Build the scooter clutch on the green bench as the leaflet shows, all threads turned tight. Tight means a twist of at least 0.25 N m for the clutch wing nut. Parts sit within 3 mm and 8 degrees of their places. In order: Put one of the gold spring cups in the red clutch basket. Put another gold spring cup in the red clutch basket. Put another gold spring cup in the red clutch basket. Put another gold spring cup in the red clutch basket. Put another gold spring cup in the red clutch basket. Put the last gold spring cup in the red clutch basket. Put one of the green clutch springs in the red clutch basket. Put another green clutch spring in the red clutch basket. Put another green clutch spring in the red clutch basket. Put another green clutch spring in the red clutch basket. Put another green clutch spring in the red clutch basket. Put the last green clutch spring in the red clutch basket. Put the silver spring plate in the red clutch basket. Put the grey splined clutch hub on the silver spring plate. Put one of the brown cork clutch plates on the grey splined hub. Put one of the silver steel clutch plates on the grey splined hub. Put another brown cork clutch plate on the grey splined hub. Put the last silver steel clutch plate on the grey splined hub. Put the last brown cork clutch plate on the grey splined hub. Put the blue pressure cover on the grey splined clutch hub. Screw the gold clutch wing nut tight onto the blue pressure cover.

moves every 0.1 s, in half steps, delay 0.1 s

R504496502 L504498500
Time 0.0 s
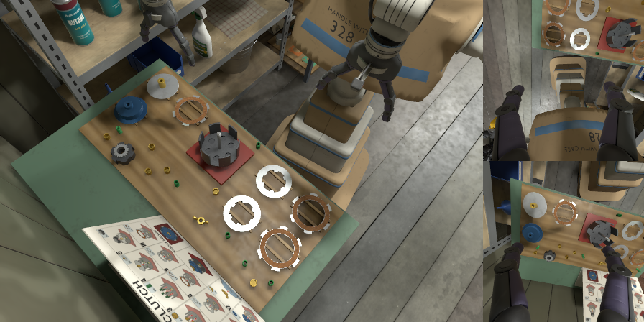C564 R456660406500600500585500447126t500426646i500574647e479587456 L560640354500600500415500553126t500575646i500426647e621572372

B503505500
B510516500
B517529500
R508496490 B522537500
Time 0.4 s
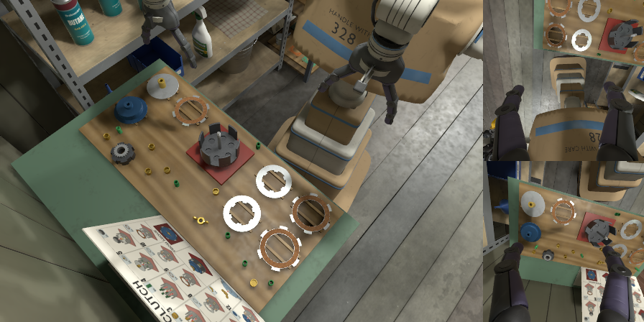C564 R458660403500600499585499447126t500426646i500574647e481587453 L562640351501600500415500553126t500575646i500426647e622572369

B523539500
B519531500
B511517500
hold
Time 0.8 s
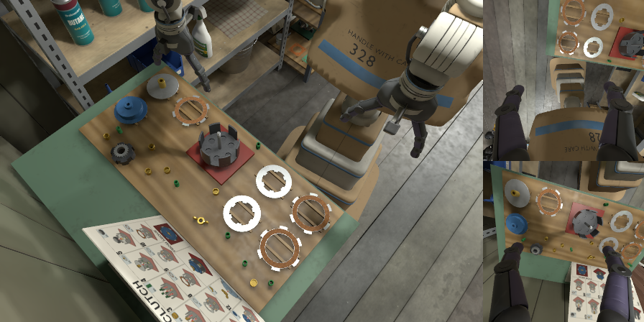C564 R467660385500600500585500447126t500426646i500574647e488587438 L571641333500600501415499553126t500575646i500426647e630572353

hold
hold
hold
hold
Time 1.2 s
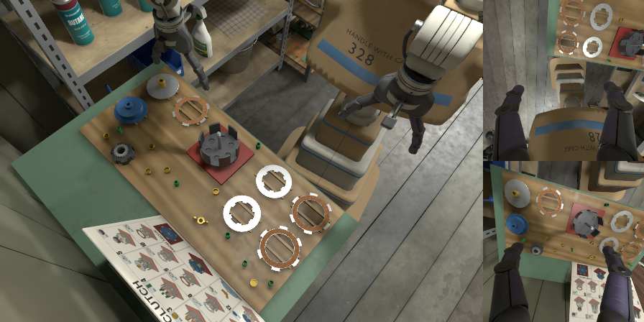C564 R466660387500600500585499447126t500426646i500574647e489587437 L570640335500600500415500553126t500575646i500426647e631572352

hold
hold
hold
hold
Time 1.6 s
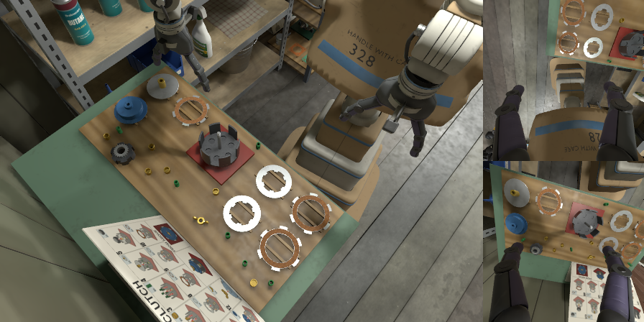C564 R466660387500600500585500447126t500426646i500574647e489587437 L570640334500600500415500553126t500575646i500426647e631572352

hold
L506500480494502504500
L508502458488506508500
L510504436484508512500e516502472
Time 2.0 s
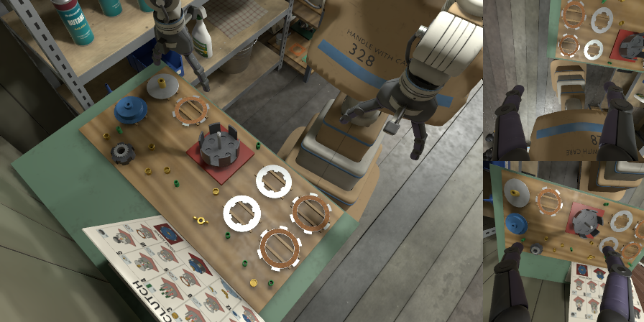C564 R466660387500600500585500447126t500426646i500574647e489587437 L570641332499600498416500554126t500575646i500426647e631572352

L512506420480510514500e520508454
L512506412476512516500e526512446
L512506408474512518500e534514442
L514504410476512518500e538516444
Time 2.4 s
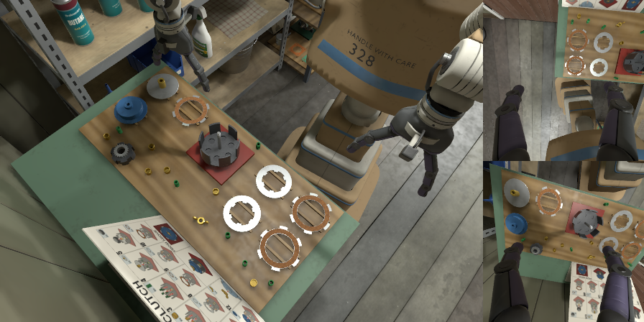C564 R466660386500600500585500447126t500426646i500574647e489587437 L572642314487598484420500560126t500575646i500426647e637573343

L514506408476512518500
L512508410478512518500e542520448
L512506414478512518500e542524446
L512504430482508516500e536524456
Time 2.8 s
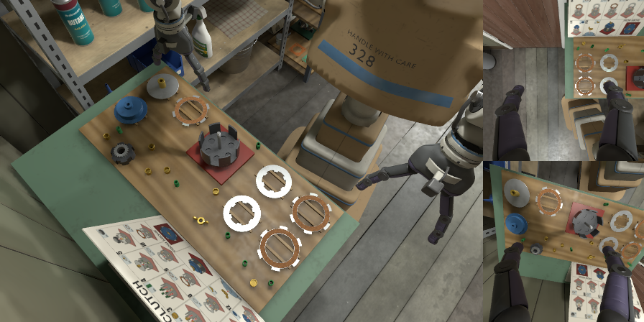C564 R466660387500600500585500447126t500426646i500574647e489587437 L573644294473592470426500567126t500575646i500426647e646576332

L508502452488506512500
L504500476
L504498492496502502500
L504498498498500502500
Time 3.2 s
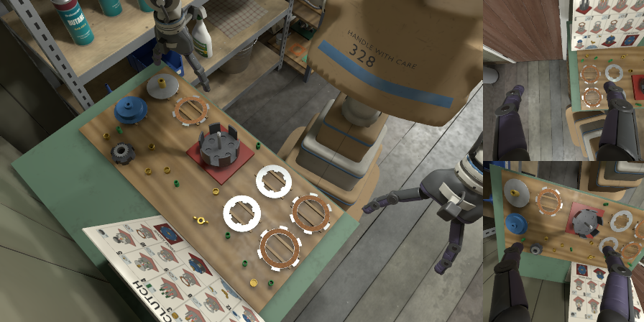C564 R466660387500600500585500447126t500426646i500574647e489587437 L574645284466587465428500570126t500575646i500426647e652579325

hold
hold
L502498502
hold
hold
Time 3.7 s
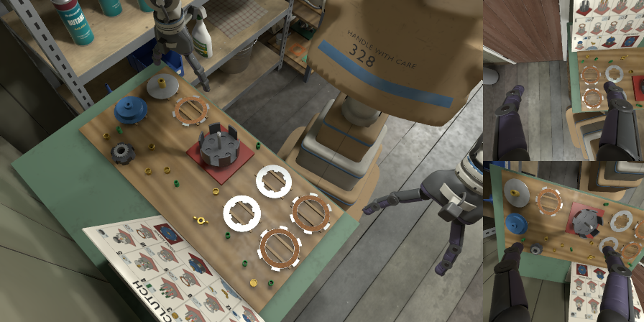C564 R466660387500600500585500447126t500426646i500574647e489587437 L574645284465587464428500570126t500575646i500426647e653580325

L504496504
L506496504
L506496502
hold
hold
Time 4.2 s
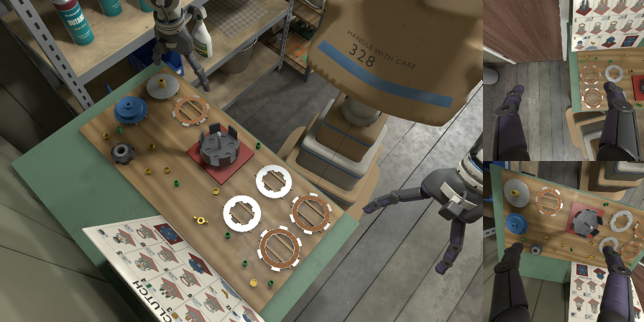C564 R466660387500600500585500447126t500426646i500574647e489587437 L575645285465587464428500570126t500575646i500426647e653579325

hold
R502496504
R500496510
R498494516498502498500
R496494524496502496500e500496520
R494494534496502494500e502492528
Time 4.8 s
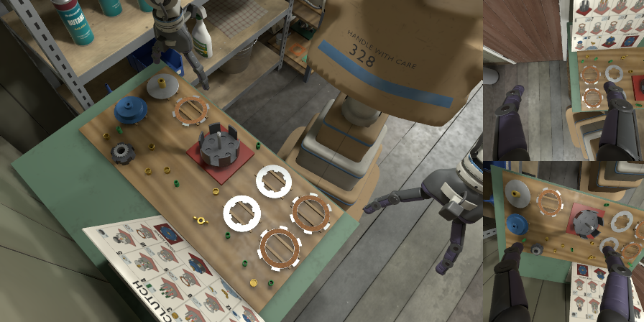C564 R466660388501600499585499447126t500426646i500574647e488587439 L575645284465587464428500570126t500575646i500426647e653579325

R494494542494502494500e502494536
R496496548492502490500e502498544
R498500552490502488500e502502550
R504502556488502486500e500506556
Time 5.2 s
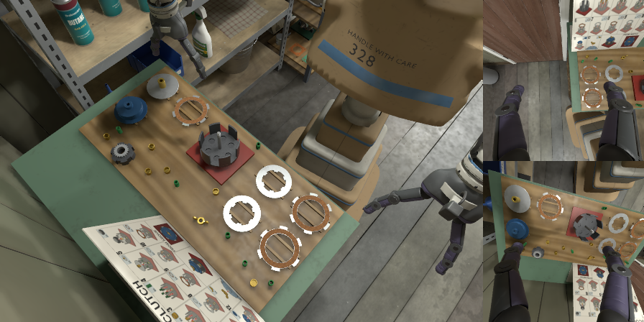C564 R464659396506600495584492446126t500426646i500574647e489586448 L575645284465587464428500570126t500575646i500426647e653579325

R510508558486500482500e500510564
R518512556482498478500e500518568
R528516550478496474500e500528572
R538520542472492474500e500538574
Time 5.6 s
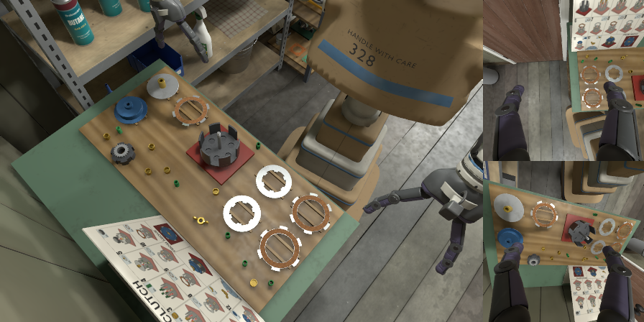C564 R465661408519597484581475448126t500426646i500574647e489588463 L575645285465587464428500570126t500575646i500426647e653579325

R548522530468488470500e498548574
R560524518464484468500e494558566
R572526504460480466500e492568560
R582520492456474466500e488576548
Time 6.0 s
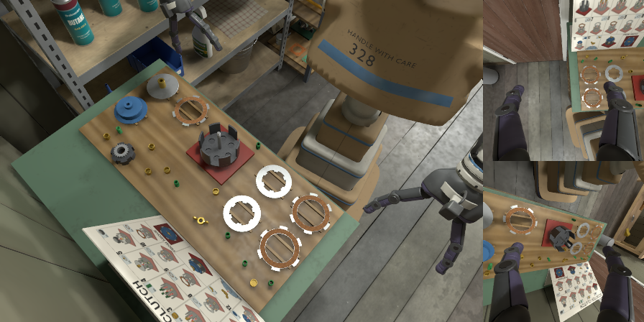C564 R475666414541584465577447463126t500426646i500574647e489599479 L575645285465587464428500570126t500575646i500426647e653579325

R586514476450468468500
R566510452438462482500e470600512
R536508418420458502500e456614484
R512506386408458520500e446618450
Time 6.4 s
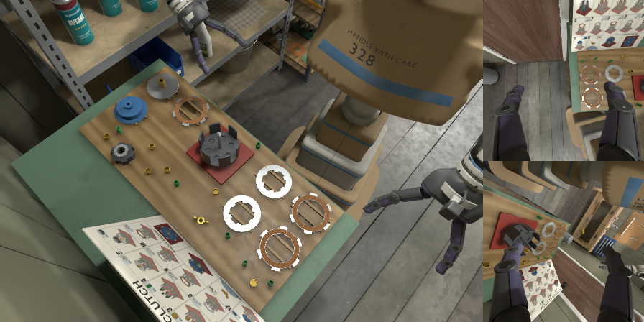C564 R492670408566556451567426505126t500426646i500574647e485617487 L575645285465587464428500570126t500575646i500426647e653579325

R506498368406462534500e452604426
R516490354406462542500e454586400
R530476350410462546500e462560380
R546466346412462552500e466540364
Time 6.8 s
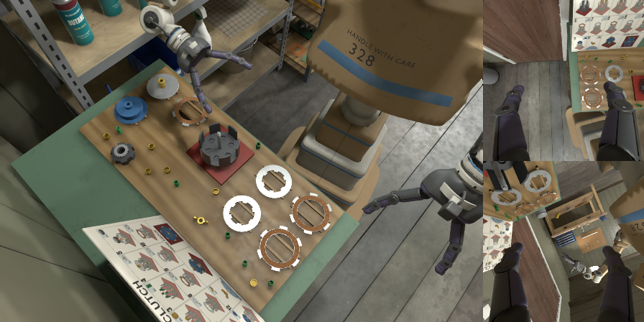C564 R494669381575533442567466566126t500426646i500574647e475639473 L574645284465587464428500570126t500575646i500426647e653579325

R560458352418462554500e480508360
R574448358420460560500e492482354
R584444370422462564500
R590446382428462566500
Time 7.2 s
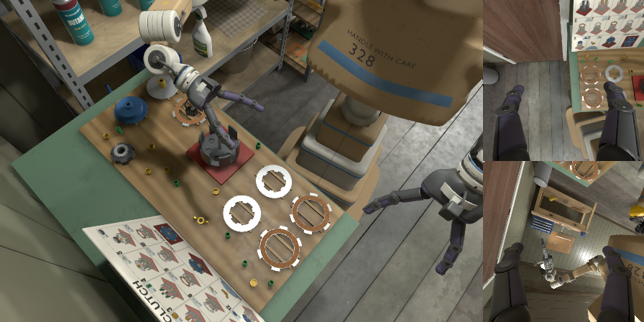C564 R507661349580529448540538584126t500426646i500574647e470642442 L575645284465587464428500570126t500575646i500426647e653579325

R588460398440462568500
R578484410454464574500
R552510428468472580500
R522522444480478584500
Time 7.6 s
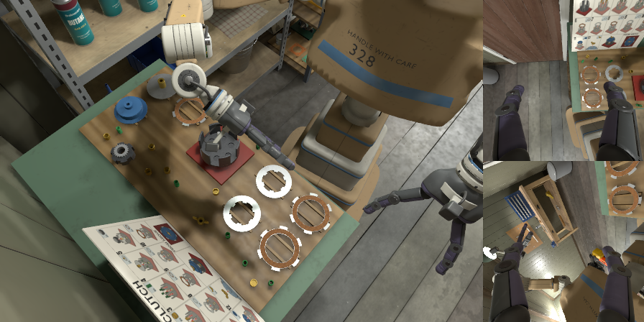C564 R525654327577546456488578561126t500426646i500574647e476628416 L575645284465587464428500570126t500575646i500426647e653579325

R494520458486482584500
R472508466488486582500
R458492472490488580500
R448478478492490574500
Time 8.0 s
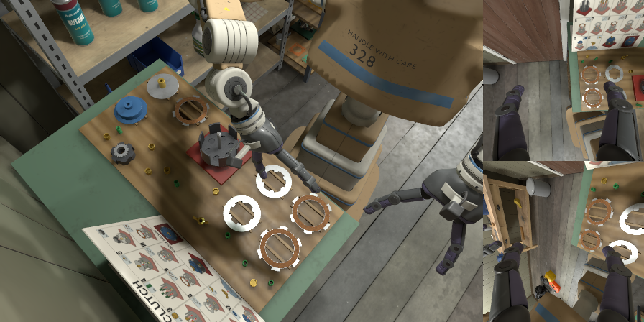C564 R525659316545579458435561545126t500426646i500574647e490609402 L575645284465587464428500570126t500575646i500426647e653579325

R444466482492492570500
R446458488494494562500
R454454492496496550500
R460456496496498542500
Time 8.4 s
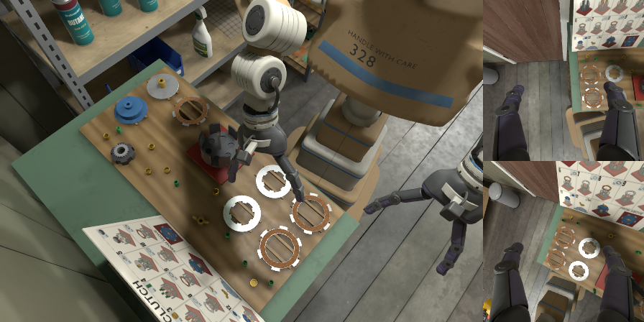C564 R513653311506589455410524537126t500426646i500574647e504595398 L575645284465587464428500570126t500575646i500426647e653579325

R468462498496498534500
R478472502498500524500
R488484504500500512500
hold
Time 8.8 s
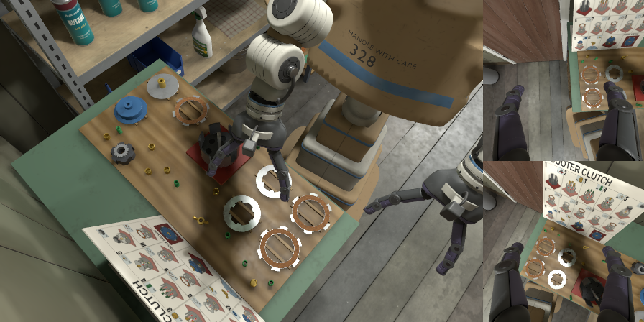C564 R505646310484587453406502534126t500426646i500574647e512589398 L575645284465587464428500570126t500575646i500426647e653579325

R500498502
hold
hold
R502498504
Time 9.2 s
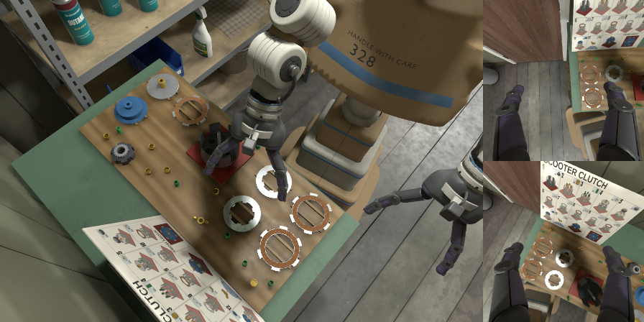C564 R505645310483587453406500534126t500426646i500574647e513589398 L575645284465587464428500570126t500575646i500426647e653579325

hold
R502496506
R502496508
R502496506
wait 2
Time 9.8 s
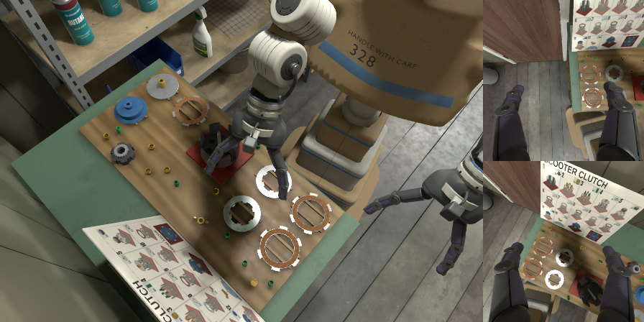C564 R505645311483587453406500534126t500426646i500574647e512589398 L575645284465587464428500570126t500575646i500426647e653579325

hold
B500497498
B500489493
B500476486
R494498508498500500500 B500462478
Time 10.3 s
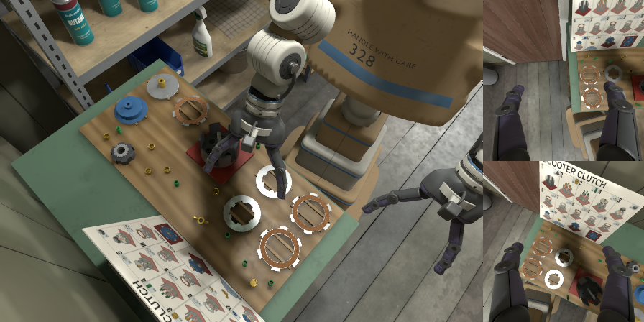C564 R503645312482587454406500535126t500426646i500574647e511589400 L573645285464587465429499570126t500575646i500426647e651579326

B499451471
B499443465
B499439463
B499437462
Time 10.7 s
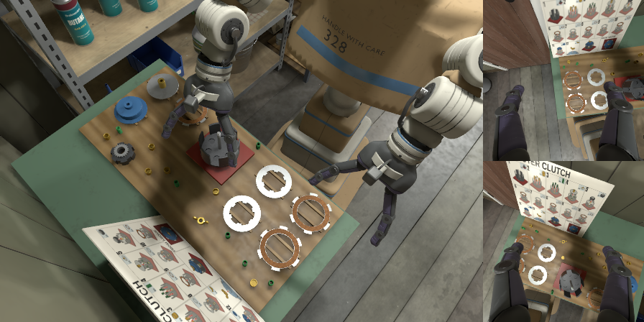C564 R478645332479587455410500543126t500426646i500574647e493589419 L545645300462587468435500576126t500575646i500426647e627579334

B499439463
B499445466
B499452471
R504498502 B499464478
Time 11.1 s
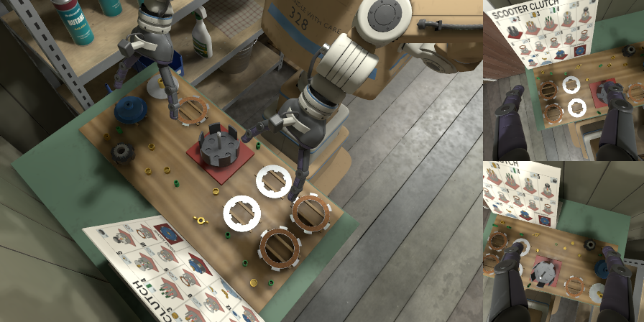C564 R449645360474587457415500552126t500426646i500574647e474589445 L512645321459587472443500582126t500575646i500426647e598579346

B500477486
hold
hold
hold
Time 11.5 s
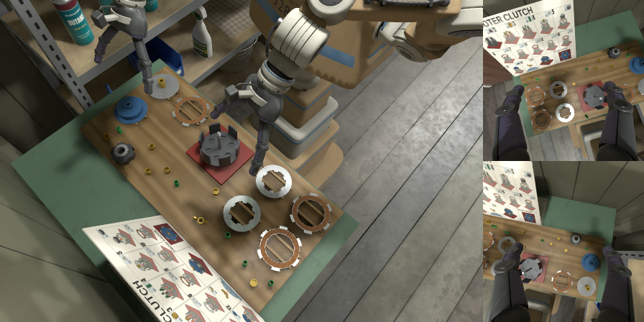C564 R438645374472586458417501556126t500426646i500574647e467589456 L499644331458587473447500585126t500575646i500426647e586579352

hold
hold
hold
hold
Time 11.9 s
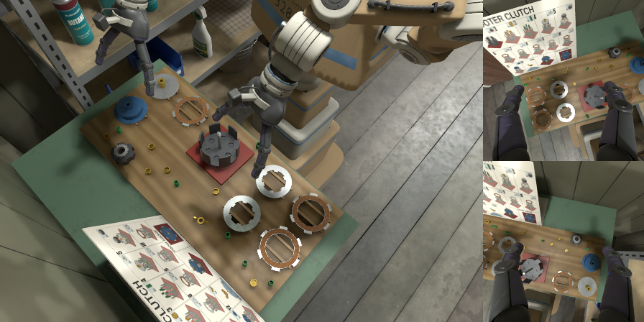C564 R438645373472587458417500556126t500426646i500574647e466589456 L500645331457587474447500585126t500575646i500426647e586579352

hold
hold
R502504504e500510494 L502504502e494512494
R500516504e500522494 L500514502e492526490
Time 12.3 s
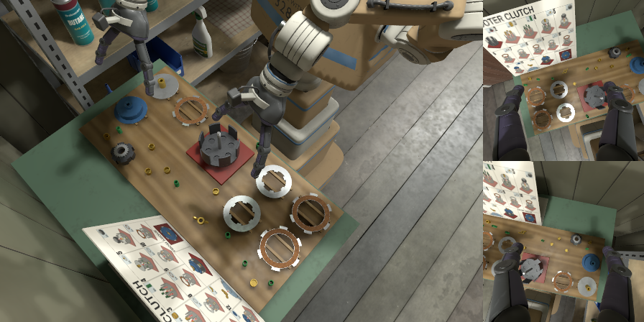C564 R438645373472587458417500556126t500426646i500574647e466589456 L500645330457587474447500585126t500575646i500426647e586579352

R500528502e500534494 L500528502e492540488
R502536502e498542494 L502536502e492550488
R502546502e496548496 L502544502e492556486
R502554504e492550496 L502554502e490558484
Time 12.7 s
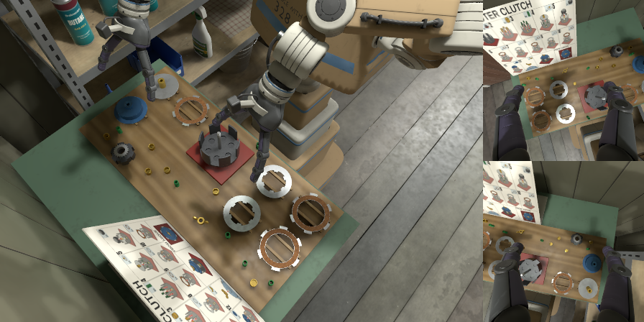C564 R438651373472587458417500556126t500426646i500574647e466594456 L500651330457587474447500585126t500575646i500426647e585586349

R502548504e494548496 L502548504e492554486
R502540504e496546494 L502540504e492550490
R502538504e498546494 L502540504e492550492
R502540502e498546494 L500540502e492550492
